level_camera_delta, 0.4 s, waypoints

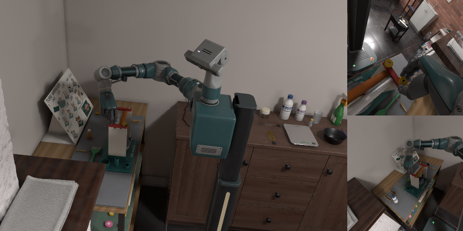R -207 925 1421, 0 100 -1, 41 -1 -91, 18, tips 15 30 124, 23 63 125, 6 62 125, -10 43 56, -22 42 51. Base. Camera 1194, 5 52 85, 99 -10 0

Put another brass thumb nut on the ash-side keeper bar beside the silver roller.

R499509500500500500485t500512497i499493498m500494498r500500500l500500500 B500500500
